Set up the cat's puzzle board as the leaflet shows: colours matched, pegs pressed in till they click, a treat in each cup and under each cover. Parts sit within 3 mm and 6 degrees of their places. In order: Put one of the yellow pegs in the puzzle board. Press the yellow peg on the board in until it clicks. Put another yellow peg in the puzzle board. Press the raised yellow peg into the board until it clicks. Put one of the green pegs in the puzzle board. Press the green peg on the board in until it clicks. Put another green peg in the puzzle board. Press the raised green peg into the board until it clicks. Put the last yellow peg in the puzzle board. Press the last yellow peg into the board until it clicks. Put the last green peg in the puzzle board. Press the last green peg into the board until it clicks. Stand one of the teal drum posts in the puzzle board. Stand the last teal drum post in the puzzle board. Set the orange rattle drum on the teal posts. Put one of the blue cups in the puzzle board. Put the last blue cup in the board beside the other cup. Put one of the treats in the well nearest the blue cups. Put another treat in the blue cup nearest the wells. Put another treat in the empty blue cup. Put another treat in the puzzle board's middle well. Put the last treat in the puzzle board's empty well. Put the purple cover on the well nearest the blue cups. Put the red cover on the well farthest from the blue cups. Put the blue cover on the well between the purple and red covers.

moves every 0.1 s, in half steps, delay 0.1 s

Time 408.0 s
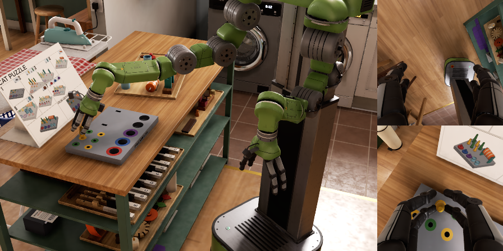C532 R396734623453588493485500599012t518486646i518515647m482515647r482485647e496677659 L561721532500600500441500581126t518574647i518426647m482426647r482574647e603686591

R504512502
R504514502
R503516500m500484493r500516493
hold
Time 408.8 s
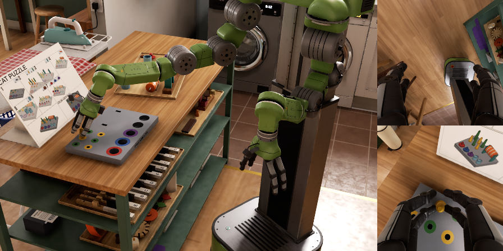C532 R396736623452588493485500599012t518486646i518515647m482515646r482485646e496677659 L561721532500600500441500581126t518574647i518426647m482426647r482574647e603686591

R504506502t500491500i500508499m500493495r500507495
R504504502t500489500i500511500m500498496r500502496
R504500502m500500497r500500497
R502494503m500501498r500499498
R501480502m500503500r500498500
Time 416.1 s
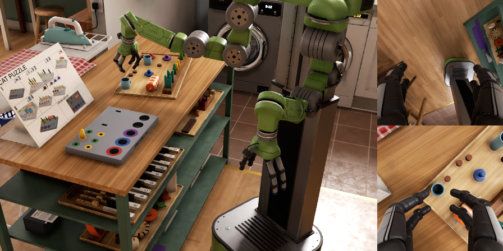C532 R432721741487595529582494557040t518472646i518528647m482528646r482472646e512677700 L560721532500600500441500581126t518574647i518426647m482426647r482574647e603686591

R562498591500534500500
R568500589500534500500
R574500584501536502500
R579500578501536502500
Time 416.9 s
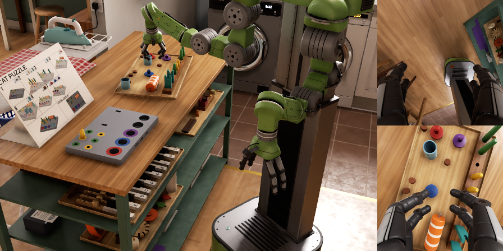C532 R462722777501595532599496511040t518472646i518528647m482528646r482472646e522679711 L560721532500600500441500581126t518574647i518426647m482426647r482574647e603686590

R591514541504530502500
R582516528504526502500
R565520519502522503500
R548522511501516502500
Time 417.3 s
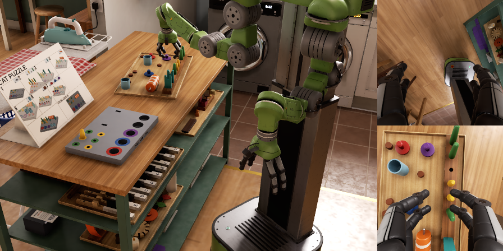C532 R481725786505594533599499488040t518472646i518528647m482528646r482472646e530683712 L561721533500600500441500581126t518574647i518426647m482426647r482574647e603686590

R529522505
R514516502502504499500
R506508501
hold
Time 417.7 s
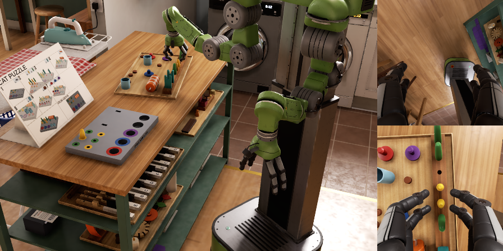C532 R488729788507594533598499480040t518472646i518528647m482528646r482472646e533686711 L561721532500600500441500581126t518574647i518426647m482426647r482574647e603686590

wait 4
R502500499
hold
R502498499
hold
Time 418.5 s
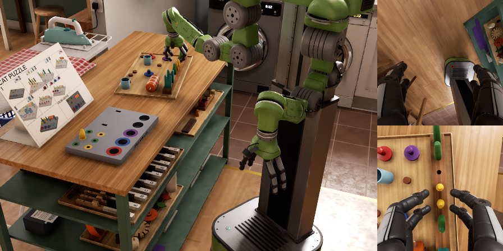C532 R488730788508594533598499480040t518472646i518528647m482528646r482472646e533686710 L560721532500600500441500581126t518574647i518426647m482426647r482574647e603686590

hold
R504508499500500503500t500504500i500495500m500495500r500504500
R504520499
R504530499t500504500i500495500r500504500
R502534499t500504500i500495500m500495500r500504500
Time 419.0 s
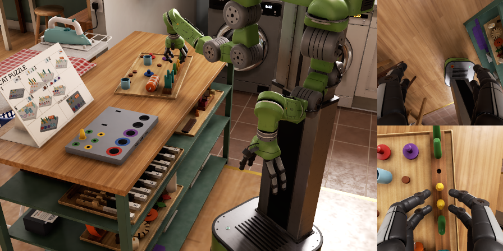C532 R488734787507594533598500480032t518475646i518524647m482523646r482476646e534688710 L561721532500600500441500581126t518574647i518426647m482426647r482574647e603686590

R502530499t500504500i500495500m500495500r500504500
R502522499t500504500i500495500r500504500
R503510500t500504500i500495500m500495500r500504500
Rt500504500i500495500m500495500r500504500
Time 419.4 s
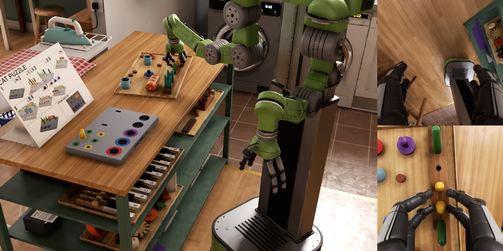C532 R488739787507594533598500480023t518480646i518519647m482519646r482479646e534690709 L560721532500600500441500581126t518574647i518426647m482426647r482574647e603686590

Rt500504500i500495500r500504500
Rt500504500i500495500m500495500r500504500
Rt500504500i500495500m500500499r500504500
Rt500504500i500495500m500501500r500499500
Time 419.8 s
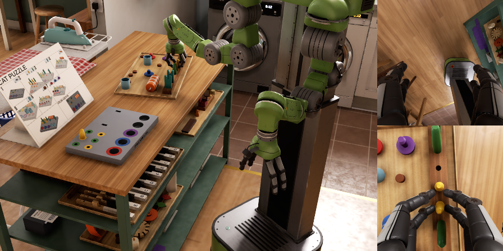C532 R488739787506594533598500480013t518485646i518513647m482516647r482482647e534690709 L561721532500600500441500581126t518574647i518426647m482426647r482574647e603686590

Rt500504501i500495500r500499500
Rt500504500i500495500
Rt500505500i500495500
Rt500506500i500496500
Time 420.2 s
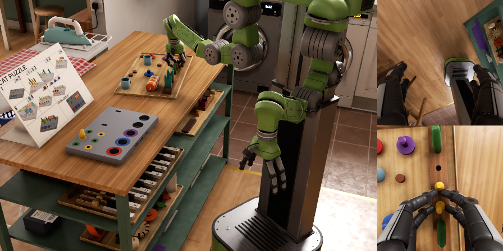C532 R488739787506594533598500480002t518489647i518508647m482517647r482482647e534690709 L560721532500600500441500581126t518574647i518426647m482426647r482574647e603686590

R502494499i500497500
R503490500t500505498i500491496m500491497r500509497
R503482500t500517490i500473484m500472487r500528487
R503476500t500503499i500498499m500496500r500504500
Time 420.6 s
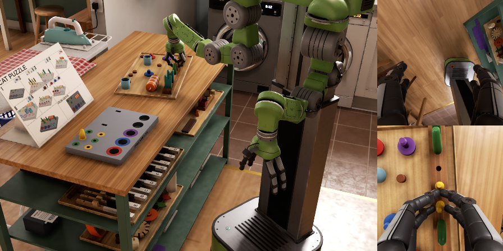C532 R488737787506594533598500480000t518493647i518505647m482515646r482484646e534690709 L560721532500600500441500581126t518574647i518426647m482426647r482574647e603686590

R500470500t500512495i500483492m500485494r500514495
R500470500t500523487i500468479m500470483r500530484
R503480500t500532477i500457464m500458469r500543470
Rt500531478m500459471r500542471
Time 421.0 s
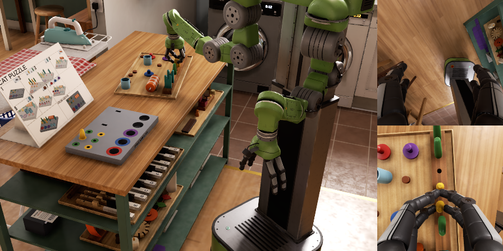C532 R488732787506594533598501480000t518495646i518505647m482513646r482485646e534688710 L561721532500600500441500581126t518574647i518426647m482426647r482574647e603686590

Rt500525484i500464473m500466479r500535479
Rt500518489i500472481m500474486r500527486
R502500499t500511493i500481489m500483492r500518492
R502508499t500504497i500491495m500492497r500509497
R503516498t500500499i500498499m500498500r500502499
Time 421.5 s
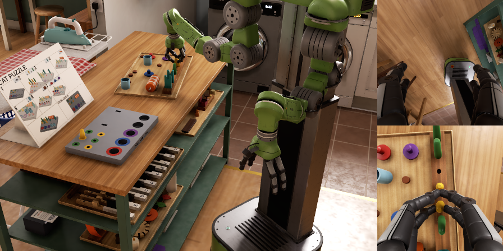C532 R488732787506594533598500480000t518494646i518505646m482513645r482485646e534688710 L561721532500600500441500581126t518574647i518426647m482426647r482574647e603686590

R503518498t500500499
R502514499i500498499m500497499r500503499
R502512499
R502512499
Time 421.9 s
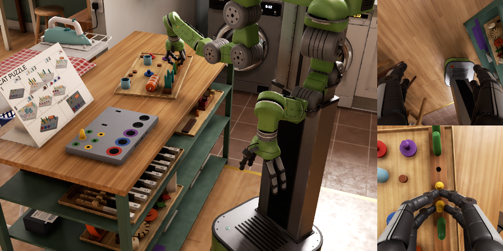C532 R488735787507594533598500480000t518492646i518505646m482514646r482484646e534689709 L561721532500600500441500581126t518574647i518426647m482426647r482574647e603686590

R502514499
R503512500
R503506500
hold
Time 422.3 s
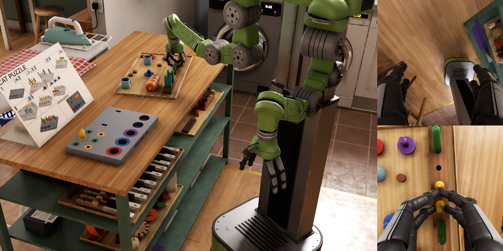C532 R488738787506594533598500480000t518492646i518505646m482515646r482484646e534690709 L561721532500600500441500581126t518574647i518426647m482426647r482574647e603686590

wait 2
R503500500t500499499i500501499m500498499r500502499
R503498500t500489501i500512501m500505500r500496500
R503488500t500480501i500522501m500511500r500490500
R502476499t500480501i500523501m500513501r500488501
R502460499
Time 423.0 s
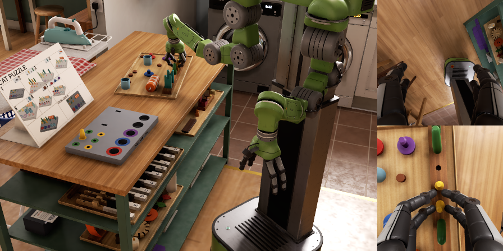C532 R488737787506594533598500480016t518483646i518514647m482518646r482481646e534690709 L560721532500600500441500581126t518574647i518426647m482426647r482574647e603686590

R502454499t500495500i500507500
R503468500t500499500r500498500
Rt500501500
hold
